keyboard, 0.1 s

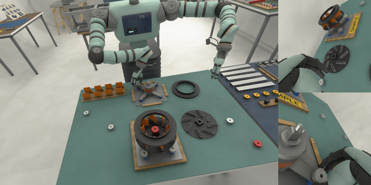R -69 600 742, 1 100 0, -76 1 -65, 28, tips 13 19 104, 20 59 105, 5 59 105. L 342 472 619, 0 100 0, 39 0 92, 48, tips 12 -9 104, 20 -69 105, 5 -69 106. Base. Camera 644, -7 67 74, 99 10 0

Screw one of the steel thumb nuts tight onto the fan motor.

R> e1 x8 thumb 0 1 0 index 0 -2 0 middle 0 -2 0
